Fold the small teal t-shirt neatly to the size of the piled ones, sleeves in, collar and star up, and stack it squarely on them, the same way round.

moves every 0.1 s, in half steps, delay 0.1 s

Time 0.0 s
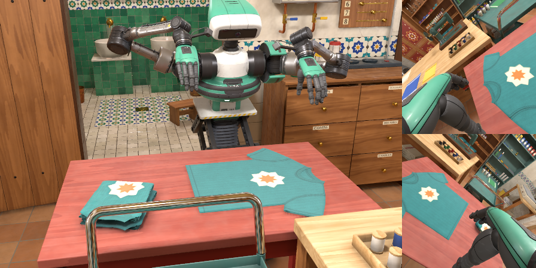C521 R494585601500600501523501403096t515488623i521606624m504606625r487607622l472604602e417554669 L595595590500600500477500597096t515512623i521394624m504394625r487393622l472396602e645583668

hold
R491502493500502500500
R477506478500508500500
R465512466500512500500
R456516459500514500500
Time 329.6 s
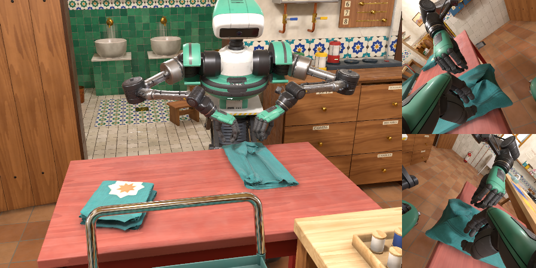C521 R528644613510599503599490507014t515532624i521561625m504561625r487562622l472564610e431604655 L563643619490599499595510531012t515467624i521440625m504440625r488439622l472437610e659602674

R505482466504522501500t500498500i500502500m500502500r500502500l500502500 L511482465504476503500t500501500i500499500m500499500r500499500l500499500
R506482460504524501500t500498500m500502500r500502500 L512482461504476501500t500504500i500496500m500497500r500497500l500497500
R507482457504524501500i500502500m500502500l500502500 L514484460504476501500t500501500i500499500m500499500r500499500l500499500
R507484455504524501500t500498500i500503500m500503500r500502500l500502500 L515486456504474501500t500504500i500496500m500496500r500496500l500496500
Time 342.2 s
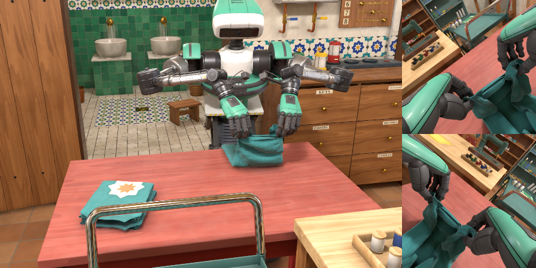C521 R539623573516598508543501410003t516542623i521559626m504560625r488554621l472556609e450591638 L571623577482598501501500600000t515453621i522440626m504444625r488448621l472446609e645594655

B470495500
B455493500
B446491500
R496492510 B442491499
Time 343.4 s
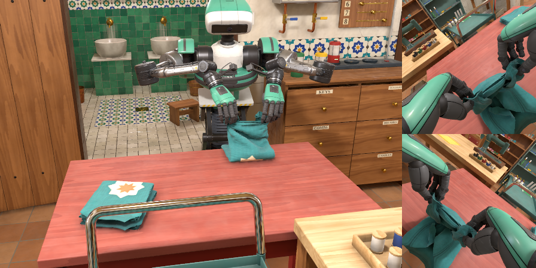C521 R531623610516598508543501409003t516542623i521559626m504560625r488554621l472556609e442591675 L563624613482598501501499600000t515453621i522440626m504444625r488448621l472446609e637594692

hold
hold
hold
hold
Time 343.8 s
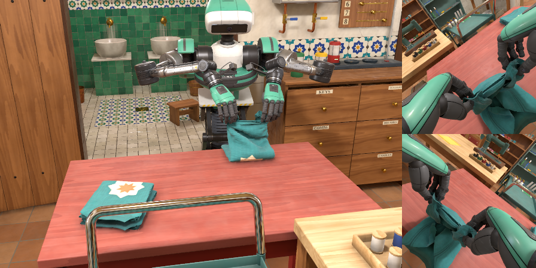C521 R531623611516598508543500410003t516542623i521559626m504560625r488554621l472556609e442591675 L563623614482598500501500600000t515453621i522440626m504444625r488448621l472446609e637594692

hold
hold
R499502508494500499500 L499502508494500499500
R496508512488500498500 L498508514488500498500
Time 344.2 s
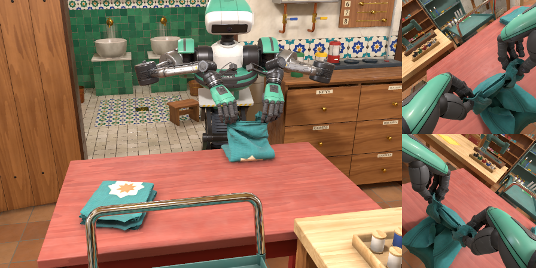C521 R531623611516598507543499410003t516542623i521559626m504560625r488554621l472556609e441591675 L563623614482598499501501600000t515453621i522440626m504444625r488448621l472446609e637595692

R496512516483500495500 L495512517483500495500
R496510516481500495500 L495510517481500495500
R495514517481500495500 L495512519481500495500
R495514519481500495500 L495514519480500497500
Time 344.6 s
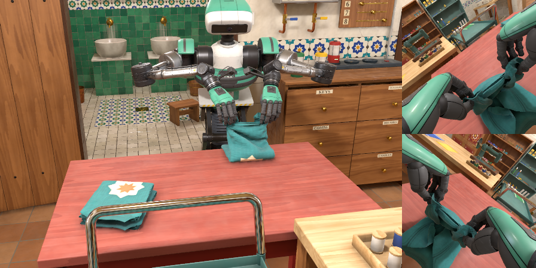C521 R530626614519598494542486410002t516542623i521559626m504560625r488554621l472556609e436594679 L562626618485598486502514599000t515453621i522440626m504444625r488448621l472446609e640597695

R495518519479500495500 L495518521478500497500
R495516519477500494500 L495520521477500494500
R495520521475500494500 L495518521475500494500
R495520521475500494500 L495520521475500494500
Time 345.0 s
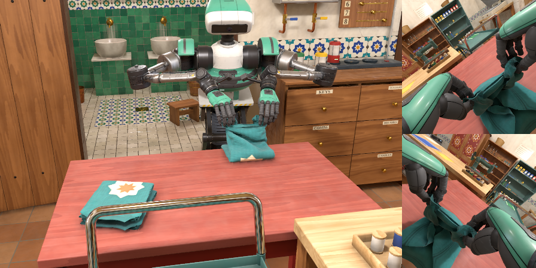C521 R529629617523595478541470414002t516542623i521559626m504560625r488554621l472556609e430598684 L561629621488595470502530595000t515453621i522440626m504445625r488448621l472446609e643600699

R495522519475500494500 L495522521475500494500
R495524517473500494500 L495524521473500494500
R495526519473500494500 L495524521473500494500
R495526519473500494500 L495526521473500494500t501493498i499510497e504522515
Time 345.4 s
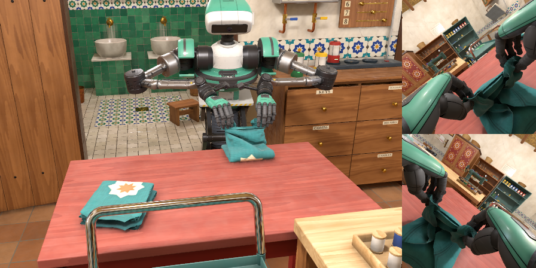C521 R528634621527588460540452422002t516542623i522559626m504560625r488554621l472556609e426605690 L560634625492588453504548588000t515453621i522440626m504445625r488448621l472446609e644605703

R493526517473500494500 L495526519473500494500t501494498e500522512
R496526516473500494500 L495526517473500494500e498526512
R496526516473500494500 L495526517473500494500m500503499r500501500l500501500e496530512
R496526516472500496500t500511496i499491497m501496499e494534527 L496526516473500494500e495530509
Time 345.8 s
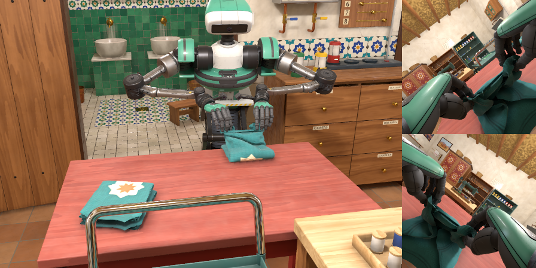C521 R528638624530579446538438431002t516543623i522559626m504560625r488554621l472556609e424610695 L559638628495579438506562578000t515453622i522440626m504444625r488448621l472446609e645609705

R496526514472500496500t501514494i499490496e496532526 L496526516475500494500
R496524512475500494500t500509496i499492497 L496524514475500494500
R496524512477500494500 L498524514477500494500
R496524512477500494500t500509497 L498524512479500495500
